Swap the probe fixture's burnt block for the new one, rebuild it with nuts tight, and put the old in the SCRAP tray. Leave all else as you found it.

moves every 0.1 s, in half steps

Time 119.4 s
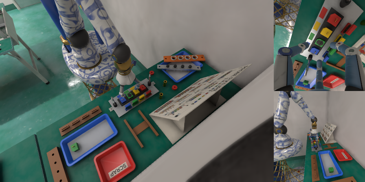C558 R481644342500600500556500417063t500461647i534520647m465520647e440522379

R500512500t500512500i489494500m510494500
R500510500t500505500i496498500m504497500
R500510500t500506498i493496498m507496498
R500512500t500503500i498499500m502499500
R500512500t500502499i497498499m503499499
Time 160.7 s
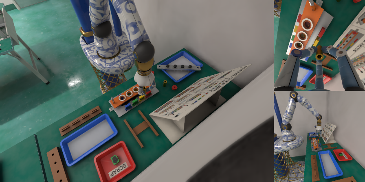C558 R501637335501600500556499417014t500485646i513508646m487507645e468524390

R404476481
R404476481
R406476481
R406478481
R409480482
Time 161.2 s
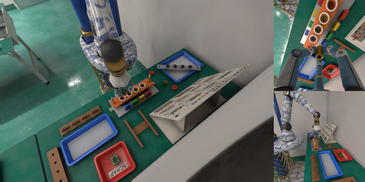C558 R474631330500600500556500417014t500485646i513507646m487507645e457520394

R415486484
R441500489
R467512493
R487512496
hold
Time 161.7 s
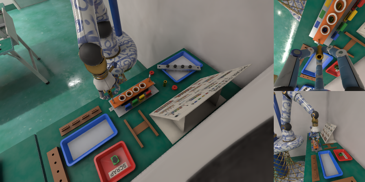C558 R460631328500600500556500417014t500485646i513507646m487507645e454520393

hold
hold
R500500500
R498502499
R498506499
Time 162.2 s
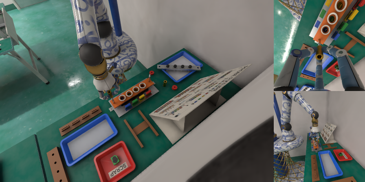C558 R460632328500600500556500417014t500485646i513507646m487507645e454520393

R500508500
R500510500
R500510500
R500510500
R499508502
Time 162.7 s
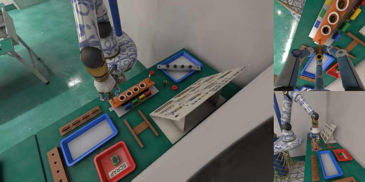C558 R460635328500600500556500417014t500485646i513507646m487507645e454521391

R499508502
R500510500
R501510498
R500510500
R500508500
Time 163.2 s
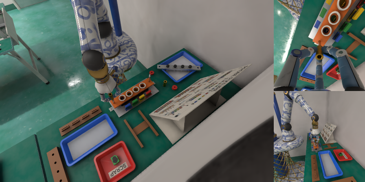C558 R460637328500600500556500417014t500485646i513507646m487507645e455522389

R500508500
R500510500
R500510500
R500508500
Rm509497496
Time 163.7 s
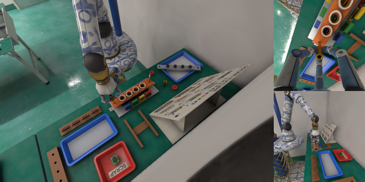C558 R460640328500600500556500417014t500485646i513507646m487507645e455522387

hold
hold
R500518500
R500536500
R500542500
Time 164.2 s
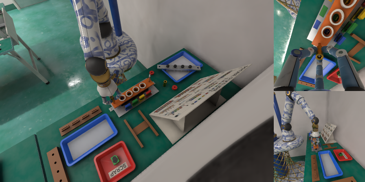C558 R460645328500600501556501417014t500485646i514507646m487508645e456524385

R499540502
R499530502
R500520500
hold
hold
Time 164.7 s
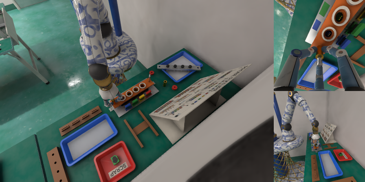C558 R460651328500600500556500417014t500485646i513507646m487508645e457526380

Ri490495495m508495496
hold
Rt500505498i493497497m506496497
Rt500502499i497499499m502499499
Rt500499500i501500500m500501500
R500498500t500499500i501500500m499501500
R500494500t500498500i502501500m499501500
R500482500t500498500i502501500m498501500
R500464500t500494500i505503500m495503500
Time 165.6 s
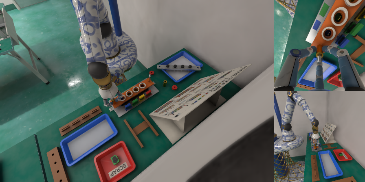C558 R460648328500600500556500417020t500482646i516509646m485509646e457525381

R500446500t500491500i507504500m492504500
R502432501i506504500
R515418506m496502501
R535416516m498501501
R559432527
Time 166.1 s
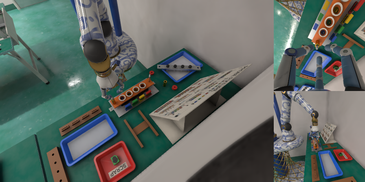C558 R465628330500600499556500417037t500474646i523513646m477513647e454520395

R579456535
R590476541
R594490544
R594498544
R594504544
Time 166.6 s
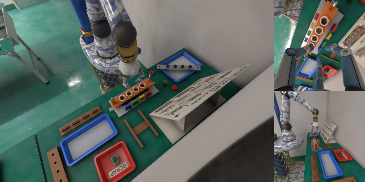C558 R490624341499600500556500417037t500474646i523513646m477513647e456518402

R594508544
R594510544
R594512544
R593516546
R592522543
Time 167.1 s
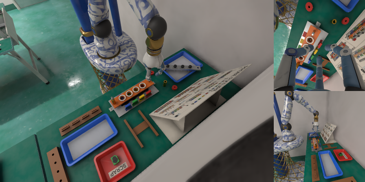C558 R516627353499600500556501417037t500474646i523513646m477513647e465520400

R588530542
R583542538
R574556534
R554572524
R531578515
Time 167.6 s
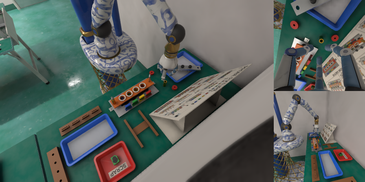C558 R535642362499600500556501417037t500474646i523513646m477513647e480527395

R513566506
R502546501
R499524498
hold
hold
hold
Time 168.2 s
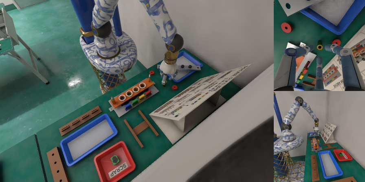C558 R536651362500600500556500417037t500474646i523513646m477513647e486531392

R500514500
R502528501
R502536501
R500536500
R500534500
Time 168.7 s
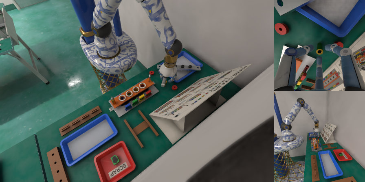C558 R536658363500600500556500417037t500474646i523513646m477513647e490535389

R500530500
R500518500
hold
hold
Rt500502500i498499500m503498500
Rt500507500i494496500m507496500
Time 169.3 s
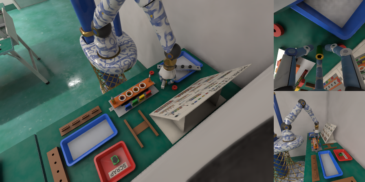C558 R536662363500600500556500417036t500474646i523513646m477513647e492537388

Rt500511501i490495501m511494500
Rt500506500i495497500m504497499
Rt500504499i495497498m506496498
Rt500502500i498499500m502499500
Rt500502499i498499499m502499499
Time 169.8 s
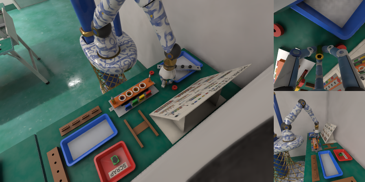C558 R536662363500600500556500417017t500483646i515508646m486508646e492537388

Rt500505498i494497497m505497497
Rt500507497i490494495m510495495
Rt500507497i490494495m510495495
R500496500t500507497
R500482500i490495495
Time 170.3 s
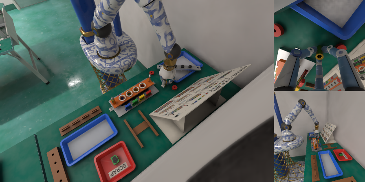C558 R536662363500600500556500417014t500485646i514508646m487507645e492536388

R500462500
R496440499
R490422499
R477414500
R460416501
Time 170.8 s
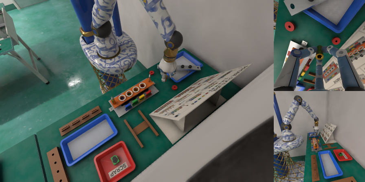C558 R534645362501600500556500417014t500485646i514508646m487507645e482528394

R443426502
R431436501
R425450501
R427466500
R446490501
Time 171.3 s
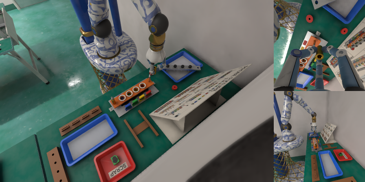C558 R516630363501600500556499417014t500485646i514508646m487507645e464519404

R468508501
R485510500
R496504499499500502500
R500500500
hold
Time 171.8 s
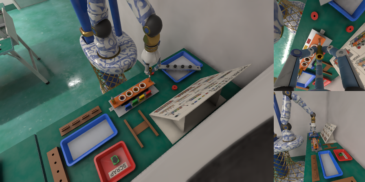C558 R512631363500600500556500417014t500485646i514508646m487507645e463519404

hold
R500502500
R500504500
R499504502
R499504502
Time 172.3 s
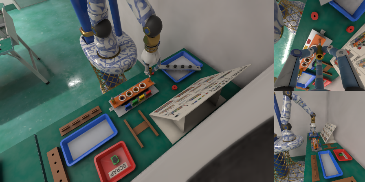C558 R512632363500600500556500417014t500485646i514508646m487507645e463519404

R499506502
R500510500
R500510500
R500510500
R500508500
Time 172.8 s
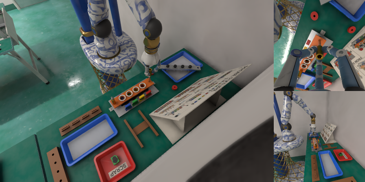C558 R512635363500600500556500417014t500485646i514508646m487507645e464519403

R500508500
R499510502
R498510501
R500510500
R501508498
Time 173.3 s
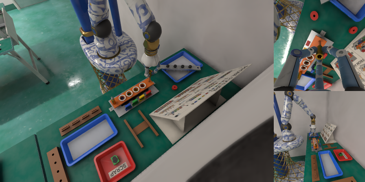C558 R512638363500600500556500417014t500485646i514508646m487507645e466520402

R500508500
R498510499
R500510500
R500508500i490494495m509497496
R500504500
